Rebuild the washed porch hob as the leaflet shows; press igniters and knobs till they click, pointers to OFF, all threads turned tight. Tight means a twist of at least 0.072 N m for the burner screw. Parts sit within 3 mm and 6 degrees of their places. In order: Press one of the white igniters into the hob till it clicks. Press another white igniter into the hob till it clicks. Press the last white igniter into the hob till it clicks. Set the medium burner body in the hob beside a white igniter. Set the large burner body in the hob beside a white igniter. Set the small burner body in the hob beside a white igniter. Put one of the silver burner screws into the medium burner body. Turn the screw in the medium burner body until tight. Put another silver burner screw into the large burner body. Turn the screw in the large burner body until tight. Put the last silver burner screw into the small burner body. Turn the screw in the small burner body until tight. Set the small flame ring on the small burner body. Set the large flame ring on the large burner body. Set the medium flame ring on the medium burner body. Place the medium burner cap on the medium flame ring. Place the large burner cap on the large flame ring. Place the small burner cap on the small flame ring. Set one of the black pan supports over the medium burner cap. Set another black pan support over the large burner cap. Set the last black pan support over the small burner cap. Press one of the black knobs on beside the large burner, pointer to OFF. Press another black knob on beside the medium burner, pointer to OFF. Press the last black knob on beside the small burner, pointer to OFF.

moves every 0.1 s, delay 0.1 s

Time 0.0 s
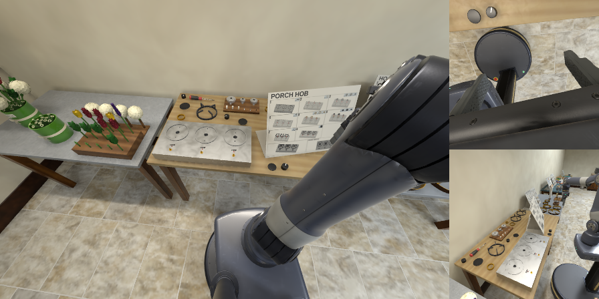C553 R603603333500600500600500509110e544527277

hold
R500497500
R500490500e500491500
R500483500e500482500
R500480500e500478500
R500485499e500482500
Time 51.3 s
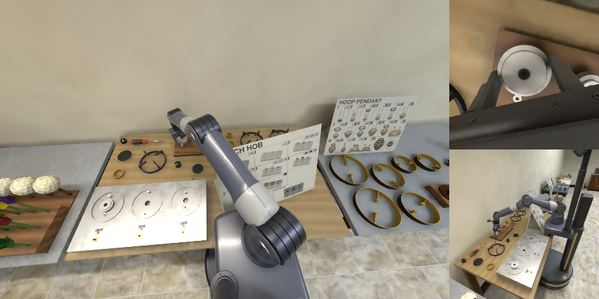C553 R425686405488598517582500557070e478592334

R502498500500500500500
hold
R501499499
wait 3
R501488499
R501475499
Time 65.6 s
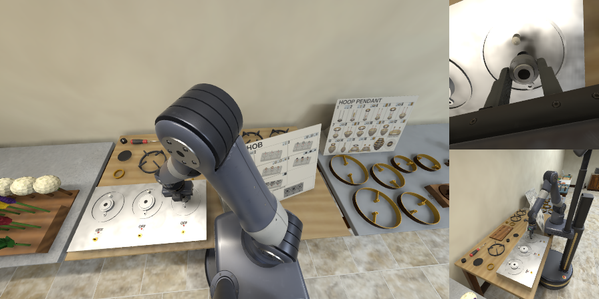C553 R448670305499600500600501507038e487539286

R501507501501499500500
R500508501
R500507500
R501508499
R501510500
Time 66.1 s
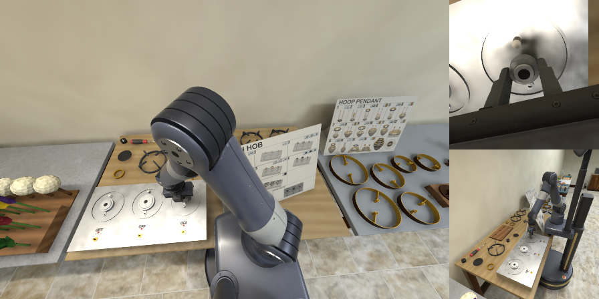C553 R448674305500600500600500508038e483542287

R501510500
R501509500
hold
R501501500
hold
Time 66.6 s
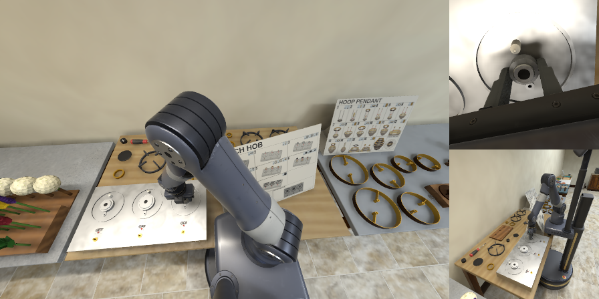C553 R448678305500600500600500508038e481544289

hold
R501500500500500500510
hold
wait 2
R501494500
R501484500
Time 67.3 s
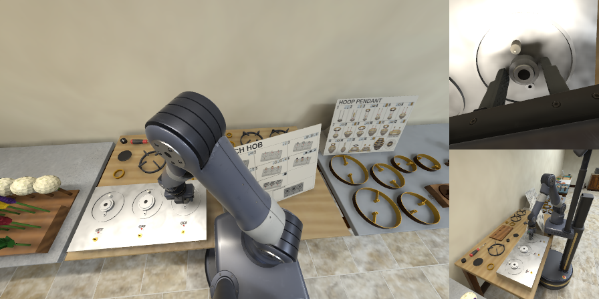C553 R448678305500600500600500508048e481543289

R502474502
R502466507
R502468520500500500476
R503478539
R505488554
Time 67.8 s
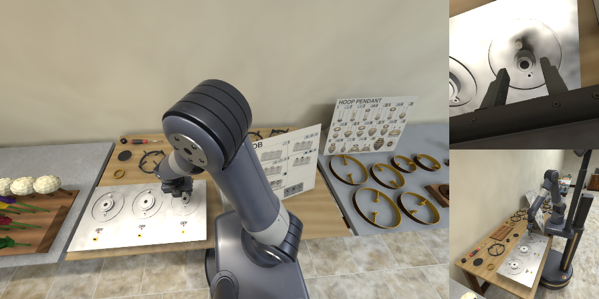C553 R448664312499600501600500508038e492537288

R506496561
R506501561
R507504563
R507505564
R506507563
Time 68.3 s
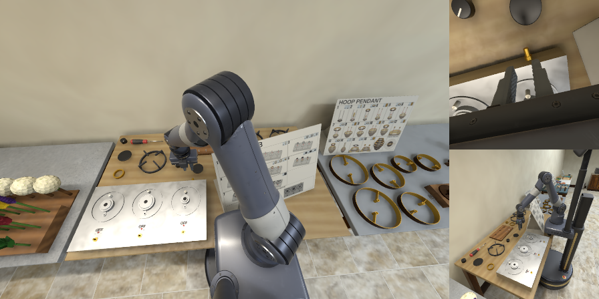C553 R451663345500600500600500508024e492545305

R506509562
R506512560
R506520555
R505530546
R503533531
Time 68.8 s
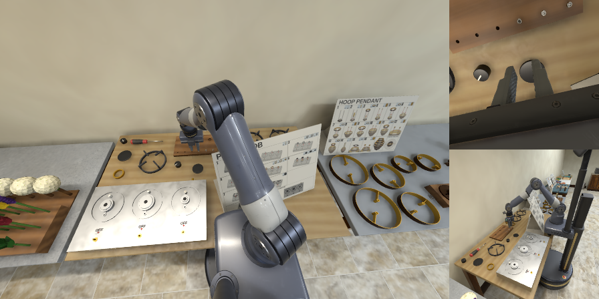C553 R454671377500600500600500508024e490562325

R502528514
R501517503
R501507499
hold
hold
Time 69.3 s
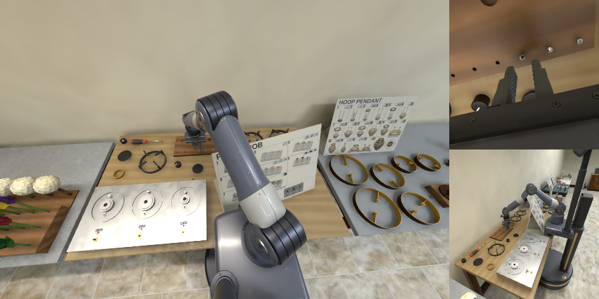C553 R454682383500600501600500508024e489568329

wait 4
R501498498
hold
R501499499
hold
R501504500
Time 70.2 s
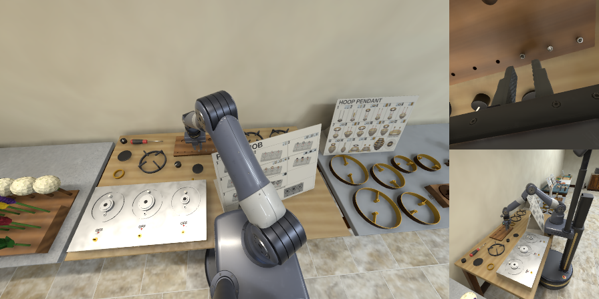C553 R454681383500600501600500508024e489568329

R501511500
R501516500499500500500
R501516500
R501511500
R501505499
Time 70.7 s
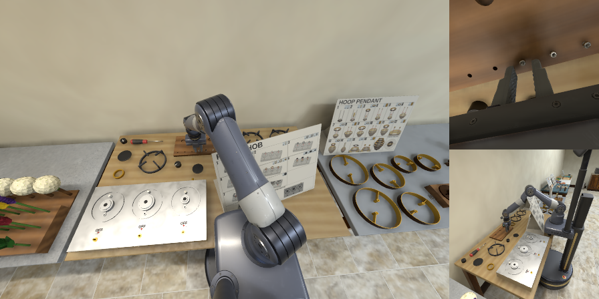C553 R454688383500600500600500508024e488573331

hold
hold
R501498499500500500476
hold
hold
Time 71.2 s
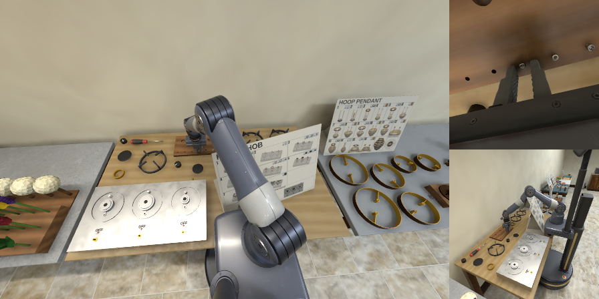C553 R454689383500600500600500508012e488573331

hold
hold
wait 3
R501489499
R501477499
R498462496501498501500
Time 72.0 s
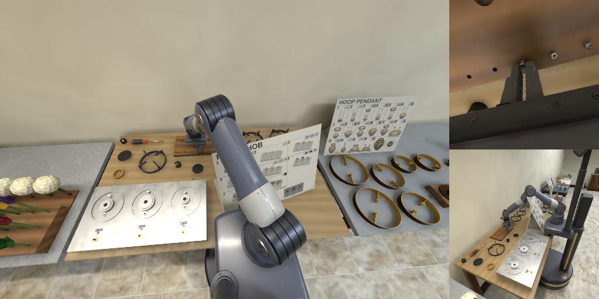C553 R454684383500600500600500508008e488570330

R492454490500496500500
R480455478500494500500
R469464467500492500500
R462474459500491500500
R459482456499491500500
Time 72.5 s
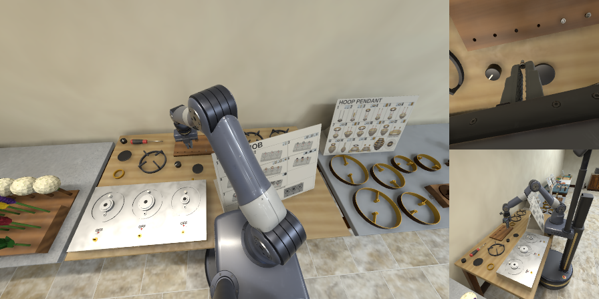C553 R441664370500600501598500520008e486557317

R458488455499490500500
R457491455500489500500
R457493454500489500500
R457494454500489501500
R457495454500489501500
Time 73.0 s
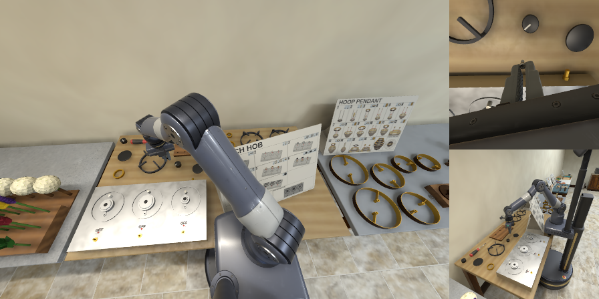C553 R417660345500600500592500539008e475556304

R457496454499489500500
R457497454499489500500
R457498455500489500500
R456499454500489501500
R457500455500490501500
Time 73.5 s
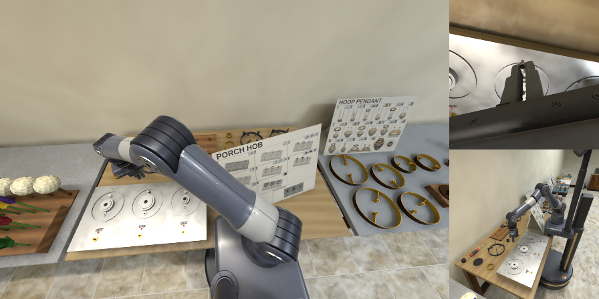C553 R393659320500600500582500557008e463562292

R458501455500490500500
R457502455500490500500
R457505455499490501500
R459510457499491501500
R464517462500492500500
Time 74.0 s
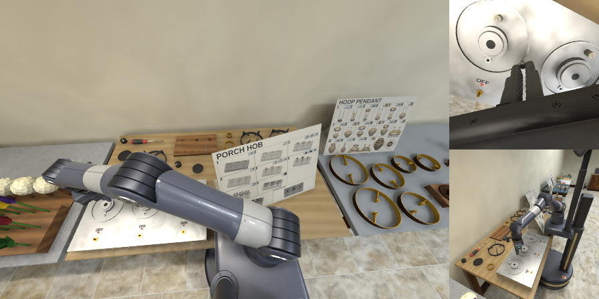C553 R370661296501600500570500572008e449579280

R472523470500494500500
R484524483500496501500
R495520494
R500511500
hold
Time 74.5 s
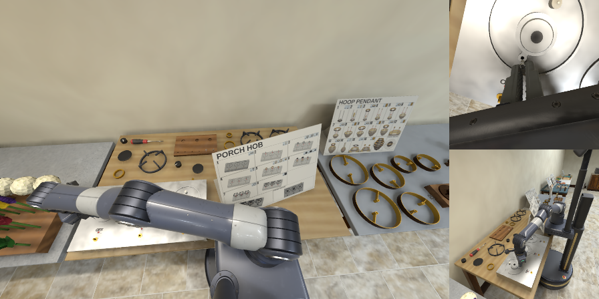C553 R362672287500600500565500576008e443594276

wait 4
R502499501
hold
hold
hold
R501502499
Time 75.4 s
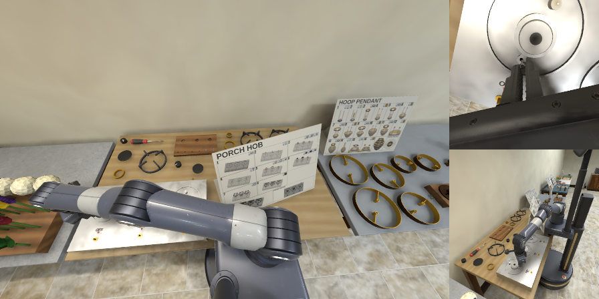C553 R362672288500600500565500576008e443594276

R501505498
R502506498
R502506499
R501506499
R501506500
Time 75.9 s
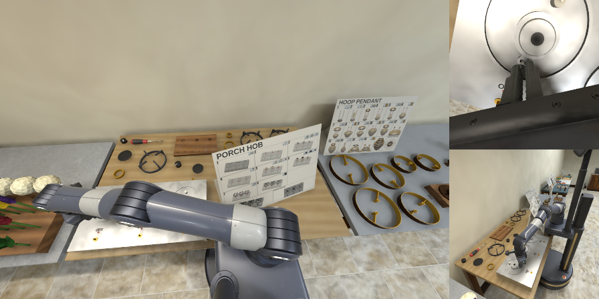C553 R362676287500600500565500576008e443595276

R501503500
hold
hold
R502499500
R502499500500504500500
R501499499500522500500
